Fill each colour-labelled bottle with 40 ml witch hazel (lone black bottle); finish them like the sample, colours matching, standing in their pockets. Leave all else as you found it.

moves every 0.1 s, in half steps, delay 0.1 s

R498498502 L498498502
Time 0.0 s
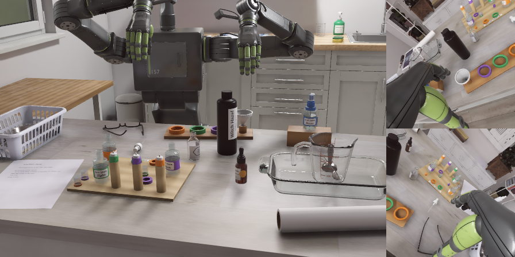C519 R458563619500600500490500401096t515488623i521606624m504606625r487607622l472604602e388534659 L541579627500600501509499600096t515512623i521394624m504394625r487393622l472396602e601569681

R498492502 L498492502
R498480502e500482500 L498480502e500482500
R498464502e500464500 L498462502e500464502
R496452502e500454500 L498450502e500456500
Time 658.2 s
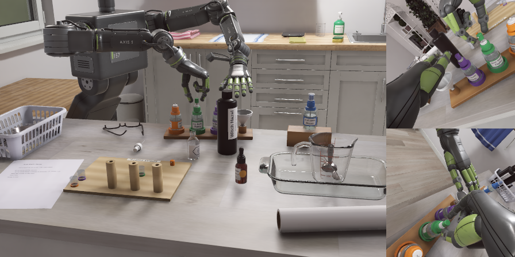C519 R500597602503600502597497522011t514528625i515565625m507544574r490540566l479539559e401546580 L532608621497595469509531595029t556396574i527357597m505347602r483355597l460378585e525540725

hold
hold
hold
hold
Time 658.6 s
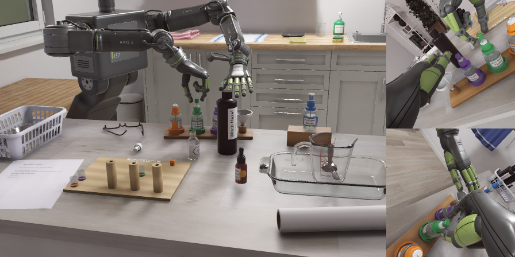C519 R500597602503600502597497522011t514528625i515565625m507544574r490540566l479539559e401546580 L532608621497595469509531595029t556396574i527357597m505347602r483355597l460378585e525540725

hold
hold
hold
hold
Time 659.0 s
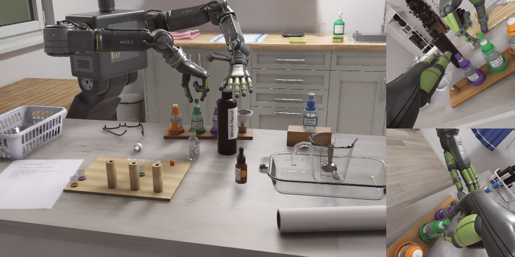C519 R500597602503600502597497522011t514528625i515565625m507544574r490540566l479539559e401546580 L532608621497595469509531595029t556396574i527357597m505347602r483355597l460378585e525540725

hold
hold
hold
hold
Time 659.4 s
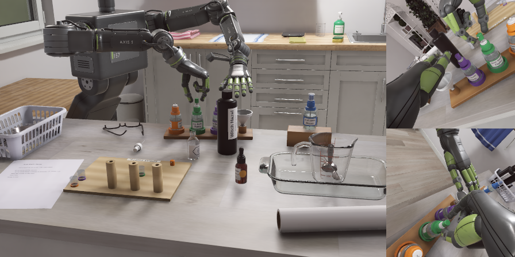C519 R500597602503600502597497522011t514528625i515565625m507544574r490540566l479539559e401546580 L532608621497595469509531595029t556396574i527357597m505347602r483355597l460378585e525540725

hold
hold
hold
hold
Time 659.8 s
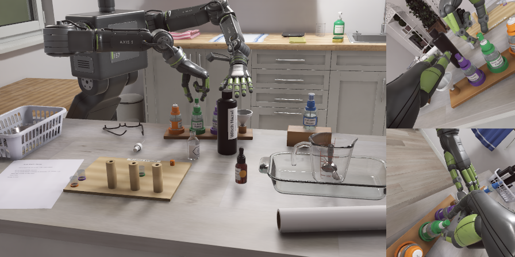C519 R500597602503600502597497522011t514528625i515565625m507544574r490540566l479539559e401546580 L532608621497595469509531595029t556396574i527357597m505347602r483355597l460378585e525540725

hold
hold
hold
hold
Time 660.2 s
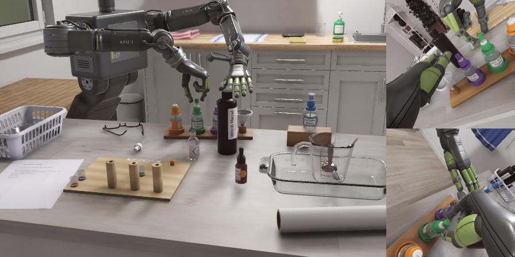C519 R500597602503600502597497522011t514528625i515565625m507544574r490540566l479539559e401546580 L532608621497595469509531595029t556396574i527357597m505347602r483355597l460378585e525540725

hold
hold
hold
hold
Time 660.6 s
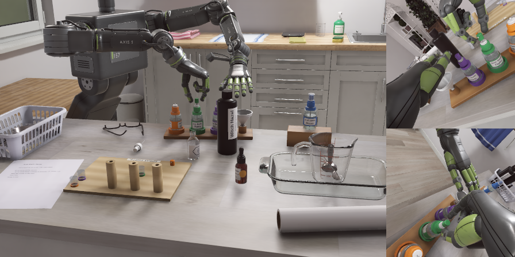C519 R500597602503600502597497522011t514528625i515565625m507544574r490540566l479539559e401546580 L532608621497595469509531595029t556396574i527357597m505347602r483355597l460378585e525540725

hold
hold
hold
hold
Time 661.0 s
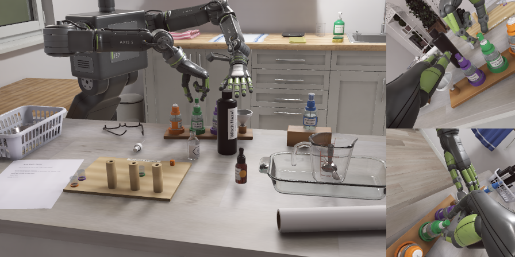C519 R500597602503600502597497522011t514528625i515565625m507544574r490540566l479539559e401546580 L532608621497595469509531595029t556396574i527357597m505347602r483355597l460378585e525540725

hold
hold
hold
hold
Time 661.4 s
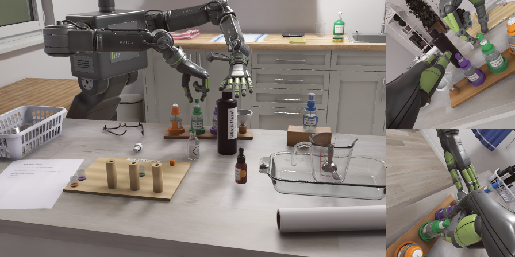C519 R500597602503600502597497522011t514528625i515565625m507544574r490540566l479539559e401546580 L532608621497595469509531595029t556396574i527357597m505347602r483355597l460378585e525540725

hold
hold
hold
hold
